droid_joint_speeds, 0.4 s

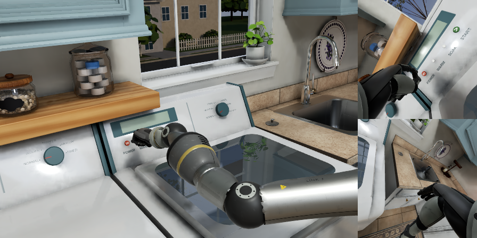R joints 133 12 -75 114 -99 107 -82, 498 74 1168, 0 0 -100, 100 0 0, 81, tips 13 -10 103, 18 89 104, 3 90 105, -11 90 102, -24 88 86. L joints -31 73 70 71 42 -37 20, 438 866 1059, 17 54 -82, -63 -58 -52, 0, tips 27 -65 80, 24 -93 102, 4 -34 53, -8 -32 49, -18 -31 45. Torso joints 183. Camera -462 530 1499, 92 20 -34, 20 -98 -5

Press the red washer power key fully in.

[0.00, 0.00, 0.00, 0.00, 0.00, 0.00, 0.00, 0.00, 0.000, 0.000, 0.000, 0.000, 0.000, 0.000, 0.000, 0.000, 0.000, 0.000, 0.000, 0.000, 0.000, 0.000, 0.000, -0.05, 0.45, -0.61, -0.78, 0.46, 0.61, 0.07, 1.00, 0.000, 0.000, 0.000, 0.000, 0.000, 0.000, 0.000, 0.000, 0.000, 0.000, 0.000, 0.000, 0.000, 0.000, 0.000, 0.000]
